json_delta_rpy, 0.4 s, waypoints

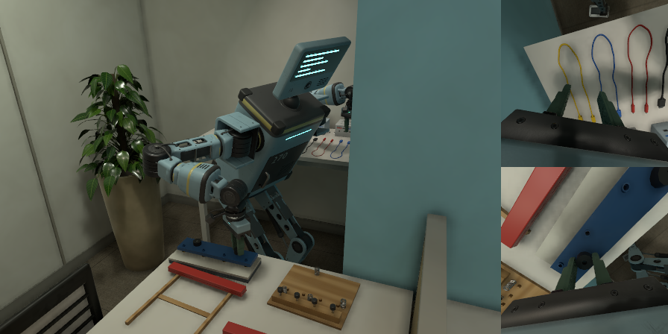R 312 -496 813, 0 0 -100, -96 28 0, 29. L 114 521 931, -1 1 -100, -99 13 1, 50. Base. Camera 1120 -1198 1547, -67 64 -38, 71 71 -5

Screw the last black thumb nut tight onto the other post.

{"right": {"position": {"x": 0.0, "y": 0.0, "z": 0.1}, "rotation": {"roll": 0.0, "pitch": 0.0, "yaw": -24.0}, "grip": 0.40}, "left": {"position": {"x": -0.1, "y": 0.0, "z": 0.1}}}
